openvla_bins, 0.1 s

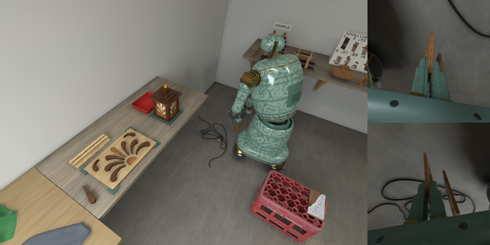R 640 -52 2139, -24 78 58, 52 60 -61, 5. L 556 13 2071, 18 59 79, -52 -62 59, 5. Base. Camera 1667, 3 -71 -71

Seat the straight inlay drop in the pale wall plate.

129 131 131 128 129 130 0 128 130 131 128 129 129 0 128 128 128
